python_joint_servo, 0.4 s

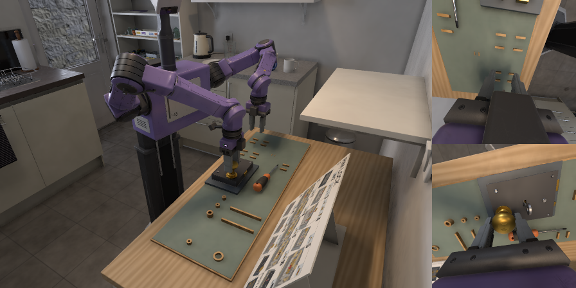R joints 133 19 47 108 -35 -68 70, 442 -66 99, 1 0 -100, -21 98 0, 47. L joints 131 62 55 135 -47 -95 12, 362 203 117, 0 0 -100, -99 -14 0, 37. Torso joints 735. Base. Camera 984 -720 679, -59 63 -50, 74 67 -3
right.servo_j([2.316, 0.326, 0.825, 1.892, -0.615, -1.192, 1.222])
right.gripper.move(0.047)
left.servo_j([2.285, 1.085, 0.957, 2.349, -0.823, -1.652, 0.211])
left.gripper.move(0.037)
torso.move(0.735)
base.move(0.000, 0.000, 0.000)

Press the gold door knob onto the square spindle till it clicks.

right.servo_j([2.322, 0.339, 0.838, 1.897, -0.603, -1.217, 1.230])
right.gripper.move(0.037)
left.servo_j([2.289, 1.087, 0.958, 2.350, -0.818, -1.656, 0.213])
torso.move(0.734)
